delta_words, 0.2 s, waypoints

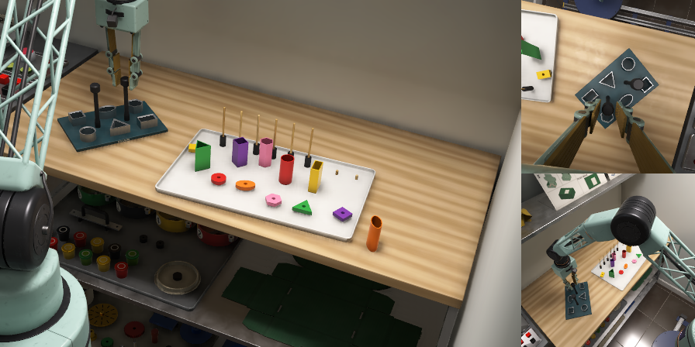R -314 986 1830, 0 100 0, -95 0 33, 38. Base. Camera 1987, 4 57 82, 100 -7 0

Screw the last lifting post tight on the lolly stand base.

R right 0 B500500500
